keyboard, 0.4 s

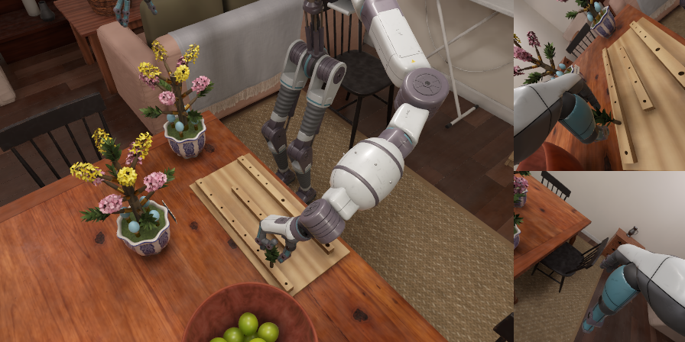R -495 752 1497, 0 100 0, -75 0 -66, 119, tips 21 -14 152, 30 130 154, 6 130 155. L 35 978 534, -16 97 -21, 79 0 -61, 26, tips 21 -25 153, 22 -90 155, 8 -54 92. Base. Camera 1866, -1 76 65, 100 1 0

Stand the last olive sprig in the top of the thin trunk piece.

L> x17 thumb 0 -3 -1 index 0 4 -2 middle 0 0 -3
